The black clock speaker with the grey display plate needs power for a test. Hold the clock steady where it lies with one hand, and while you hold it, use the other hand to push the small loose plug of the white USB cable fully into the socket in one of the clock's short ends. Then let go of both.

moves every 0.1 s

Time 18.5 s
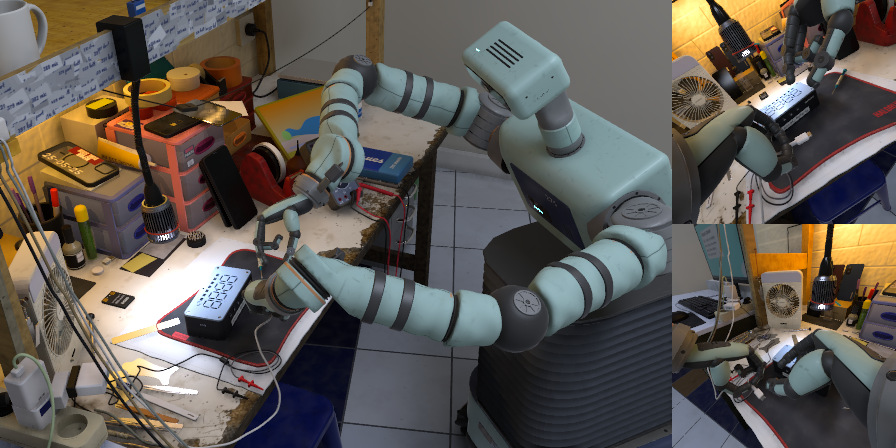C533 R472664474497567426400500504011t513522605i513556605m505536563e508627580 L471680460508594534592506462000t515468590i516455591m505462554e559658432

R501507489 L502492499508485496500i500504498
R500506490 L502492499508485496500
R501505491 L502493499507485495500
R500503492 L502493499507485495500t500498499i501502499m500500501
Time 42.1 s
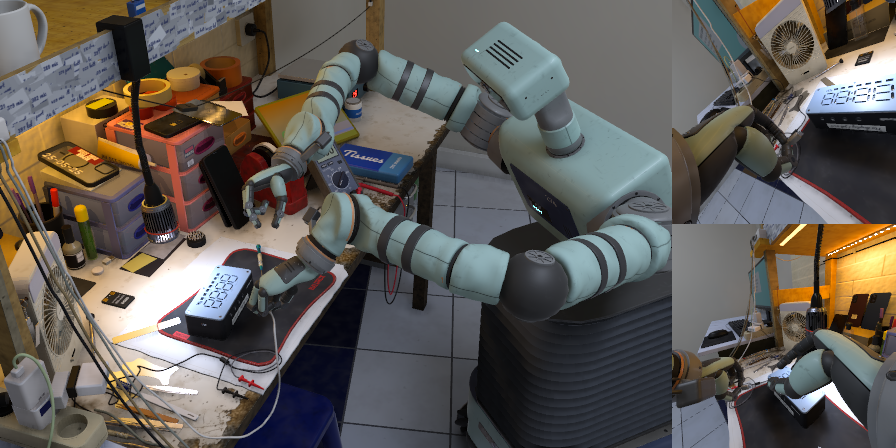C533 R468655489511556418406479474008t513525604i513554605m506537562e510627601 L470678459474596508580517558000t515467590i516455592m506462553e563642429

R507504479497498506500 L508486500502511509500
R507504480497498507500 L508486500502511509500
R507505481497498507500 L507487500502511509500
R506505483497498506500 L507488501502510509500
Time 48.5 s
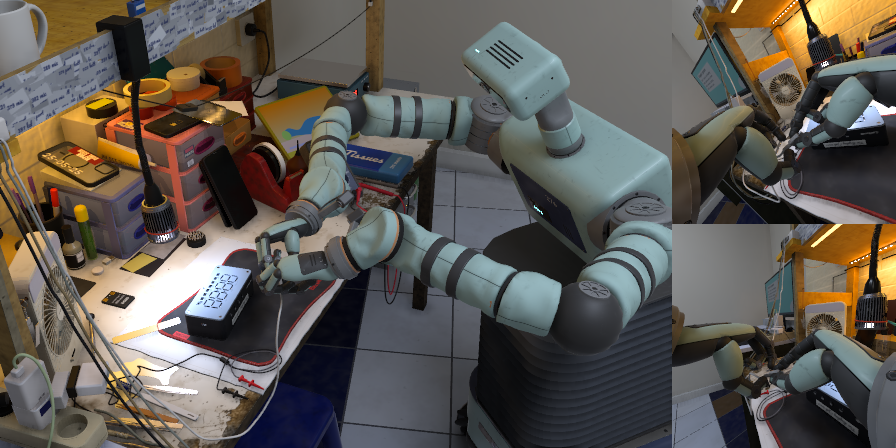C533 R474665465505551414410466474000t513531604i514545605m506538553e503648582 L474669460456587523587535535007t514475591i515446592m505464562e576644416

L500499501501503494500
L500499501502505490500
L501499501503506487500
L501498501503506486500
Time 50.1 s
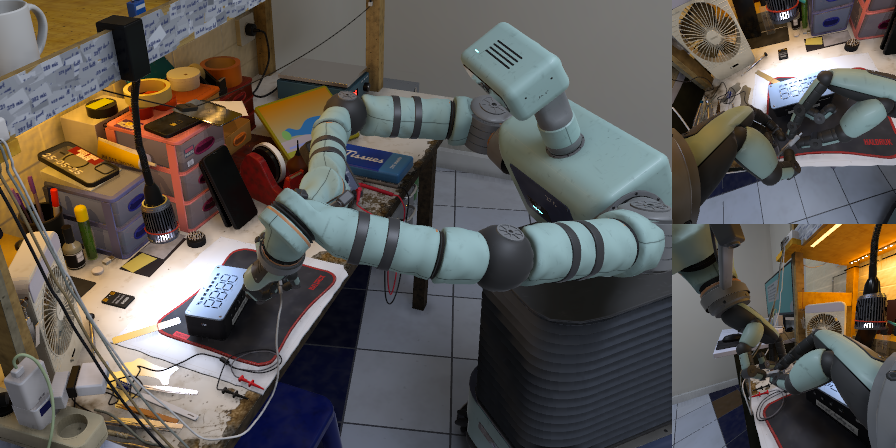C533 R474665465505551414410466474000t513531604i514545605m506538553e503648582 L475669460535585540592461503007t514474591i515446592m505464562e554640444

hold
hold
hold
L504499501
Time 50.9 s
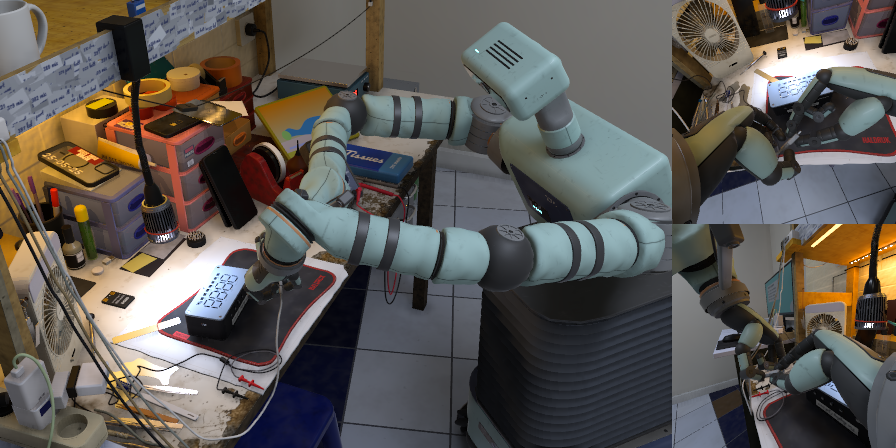C533 R474665465505551414410466474000t513531604i514545605m506538553e503648582 L475670460535585540592461503007t514474591i515446592m505464562e554640443

L503498501500500497500
L504498502500499495500t500498500i500503500
Lt500496500i500505500
hold
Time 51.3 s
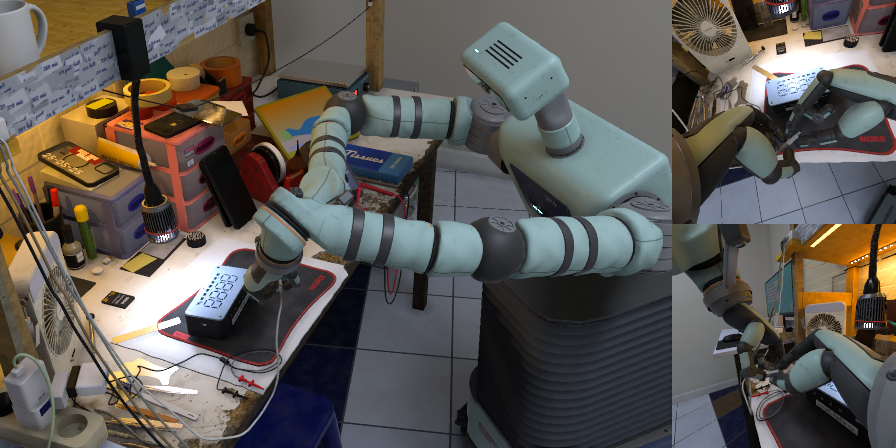C533 R474665465505551414410466474000t513531604i514545605m506538553e503648582 L476669461538583540590457503003t514472591i515449592m505464562e552639447

Li501505500
Lt500498500i501505500
Lt500498500i500505500
Rt502507498 Lt500497500i500501500
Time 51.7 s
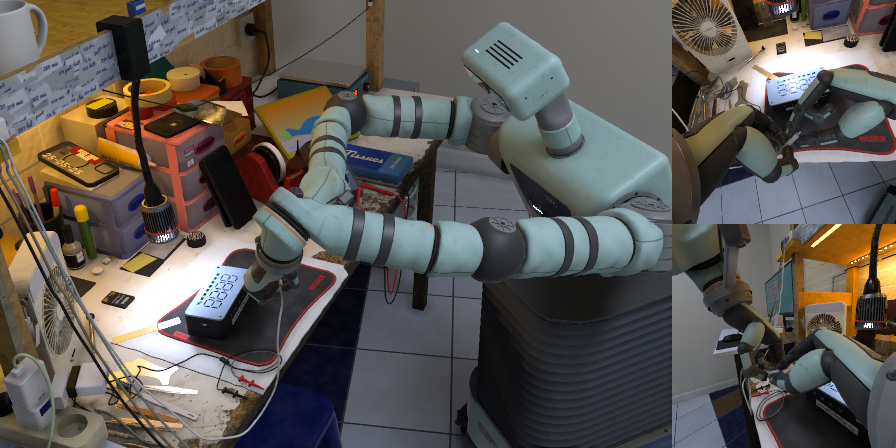C533 R474665465505551414410466474000t513531604i514545605m506538553e503648582 L476669461538583540590457503000t514470591i515454592m505464562e552639447

Lt500501499i500501499
Lt501498498i501503498m500500499
Lm500500498
Lm500500497
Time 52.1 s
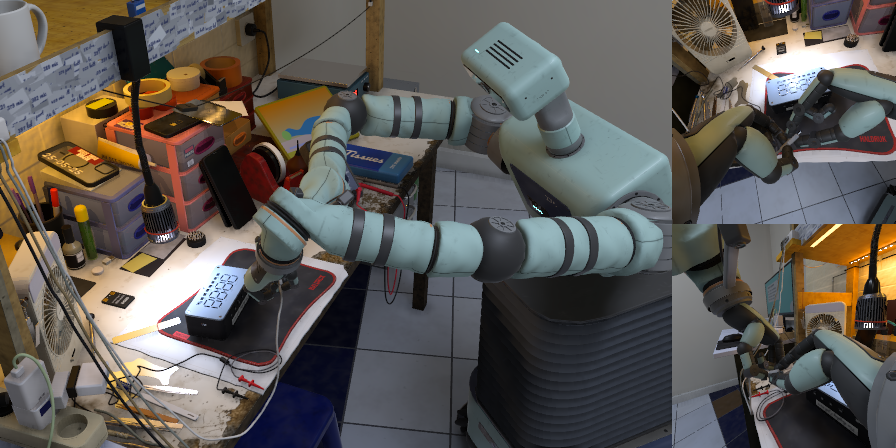C533 R474665465505551414410466474000t513531604i514545605m506538553e503648582 L476669461538583540590457503000t515470590i516454592m505464561e552639447

hold
Lm500500498
Lm500500498
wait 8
Li500503499m500499499
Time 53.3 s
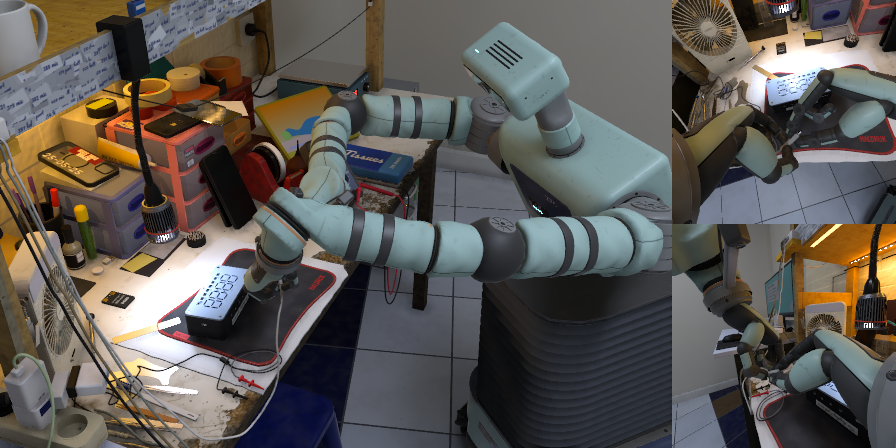C533 R474665465505551414410466474000t513531604i514545605m506538553e503648582 L476669461538583540590457503000t515470590i516454592m505464558e552639447

hold
Lt500498500
hold
hold
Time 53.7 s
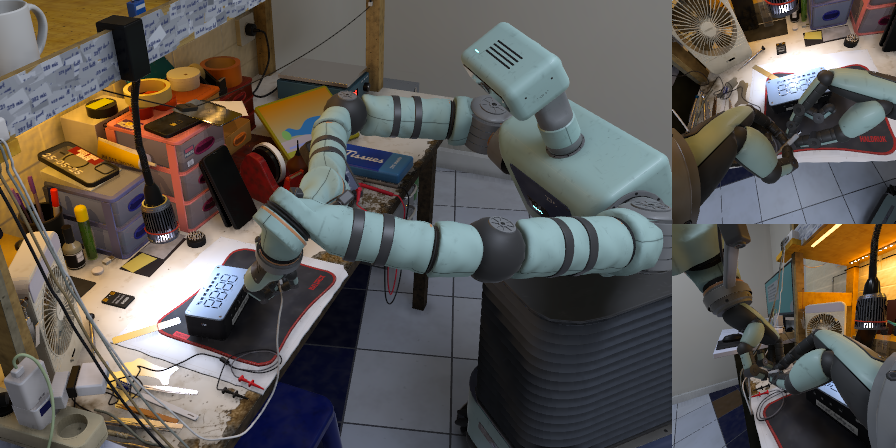C533 R474665465505551414410466474000t513531604i514545605m506538553e503648582 L476669461538583540590457503000t515470590i516455592m505463557e552639447

Lt500497499i501504498m500500499
hold
Lm500500499
Lm500500499
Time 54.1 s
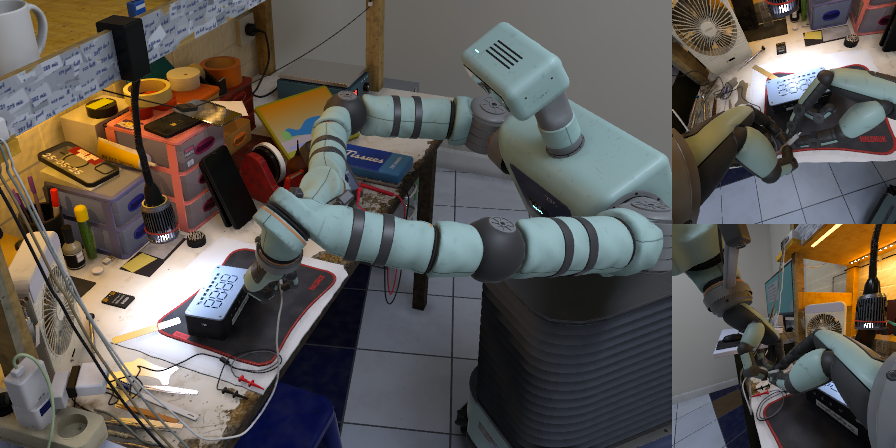C533 R474665465505551414410466474000t513531604i514545605m506538553e503648582 L476669461538583540590457503000t514469590i516455592m505463556e552639447

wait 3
Rt500504499i500497499
Rt500501500i500500501
Rt500499500i500501500
Rt500498500i500501499 Lm500500501
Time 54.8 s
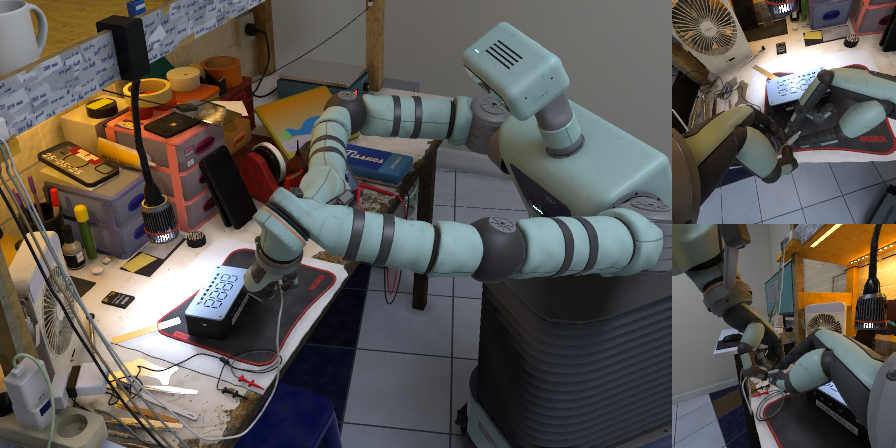C533 R474665465505551414410466474000t513530604i514547606m506538553e503648582 L476669461538583540590457503000t514469590i516455592m505463555e552639447

Rt500497500i500501499 Li500503499
Rt500497500i500503499
Rt500497500i500504500
Rt500499500i499505500m500500502
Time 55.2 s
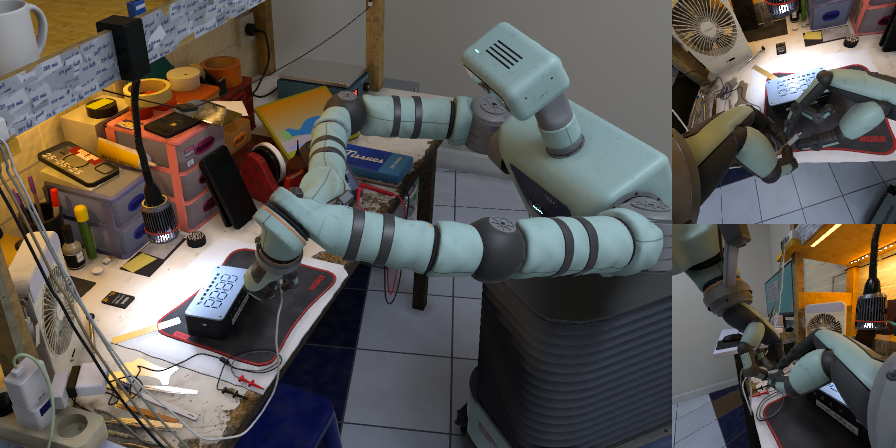C533 R474665465505551414410466474004t513526604i514548605m506538553e503648582 L476669461538583540590457503000t514469590i516455592m505463556e552639447

Ri499504500m500499505
Ri499503500m500499504
R501497502m500498504
R501495504500500499500m500499503
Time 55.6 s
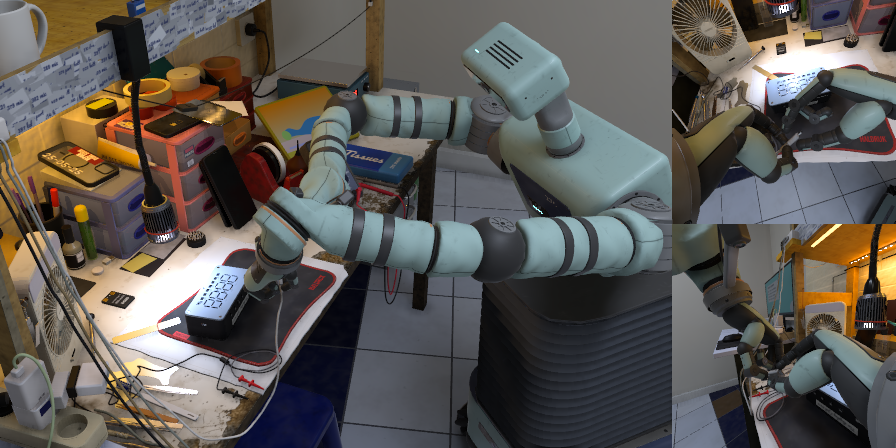C533 R474665465505551414410466474006t513526604i513552605m506536558e503648582 L476669461538583540590457503000t514469590i516455592m505463556e552639447

R501492508501501499500m500499503e501491504
R501489513501502499500e502487508
R498489519502504498500m500500502
R494493524504507496500
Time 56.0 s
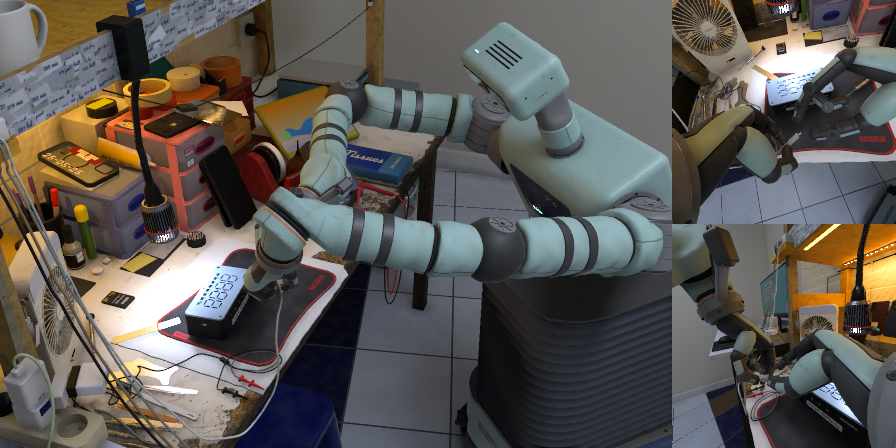C533 R473661471503553415408468477005t513526604i513552605m506535561e504642587 L476669461538583540590457503000t514469590i516455592m505463556e552639447

R491499525506510494500t500499500i500501500
R488504524508513493500m500501501
R487507523508514492500t500498500i500502500
R487508523508514492500e503489500
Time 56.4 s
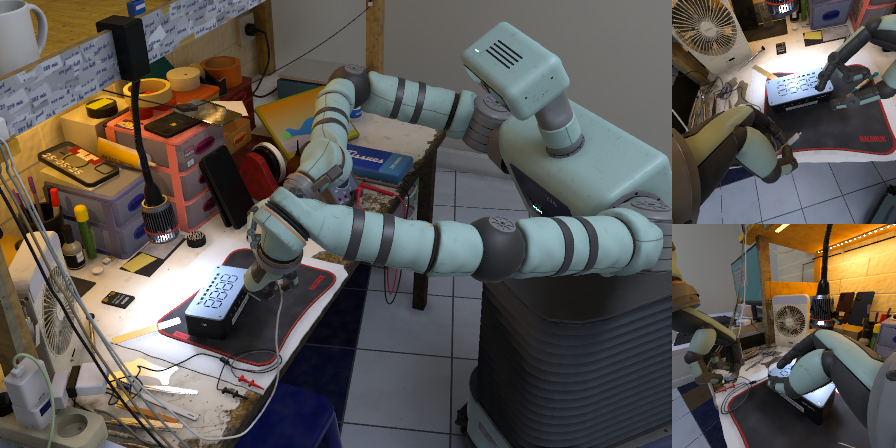C533 R467664481494561421402480491007t513525604i513554605m506536562e506636591 L476669461538583540590457503000t514469590i516455592m505463556e552639447

R486507523508513492500t500497500i500503500e503489499
R486507523508513492500e503490499
R486508523508514492500t500497500i500503500
R486507522508514493500
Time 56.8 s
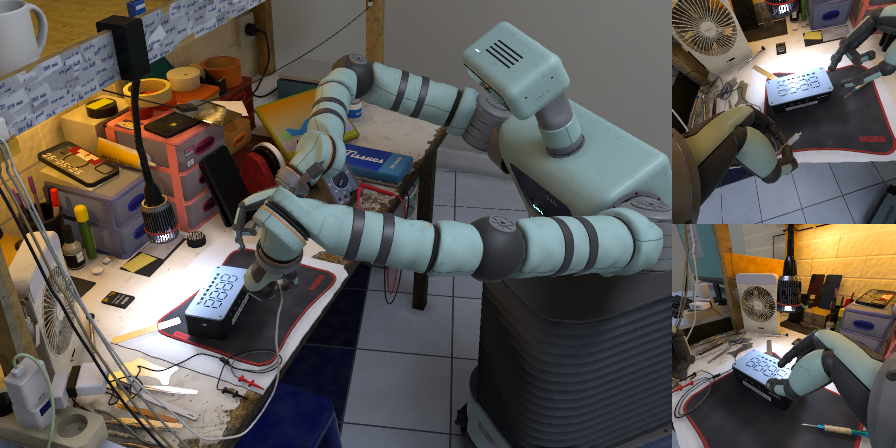C533 R460668492487571431401492511012t513522604i513556605m506536562e507631592 L476669461538583540590457503000t514469590i516455592m505463556e552639447

R488507520508512494500t500497500i500503500
R490505517507510494500
R493504513505508495500t500497500i500503500
R495502509503506497500
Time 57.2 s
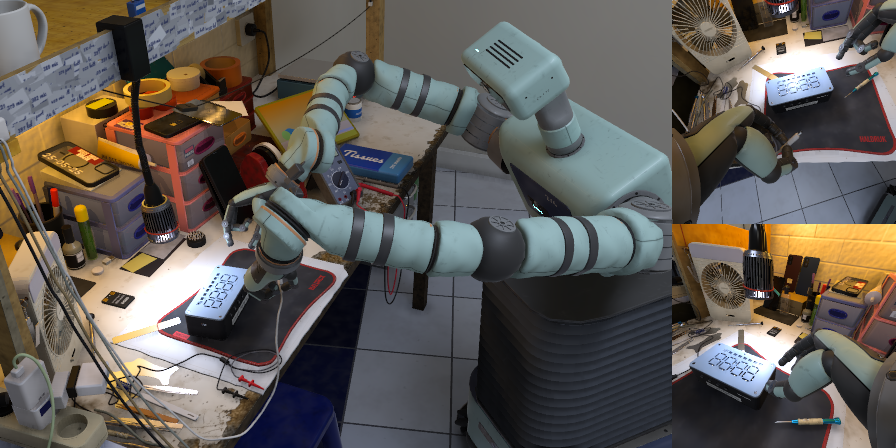C533 R454672500484579440403500526016t513520604i513559605m506536562e508630591 L476669461538583540590457503000t514469590i516455592m505463556e552639447

R498500505502504498500
R500499502
R501498501
hold
hold
